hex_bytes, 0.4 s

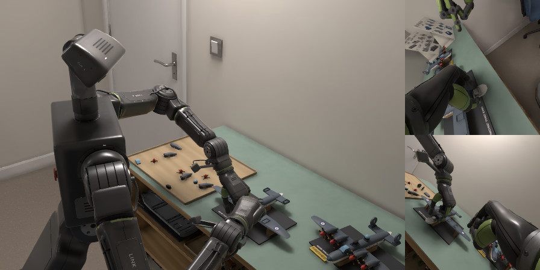R 143 810 1084, 28 76 58, 36 -65 67, 0, tips 21 44 80, 18 47 124, 6 44 74, -10 40 66, -22 38 59. L 110 909 1234, 3 100 -2, -63 3 78, 21, tips 15 -21 124, 15 -72 125, 7 -44 74, -10 -40 66, -21 -39 59. Base. Camera 969, 0 45 89, 100 -1 0

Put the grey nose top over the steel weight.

7FC7FD7FF800800800FFF8008008008008008008008008008008008008008008007139246D27F47F2615C7F800800800800800800800800800800800800800800800800800800
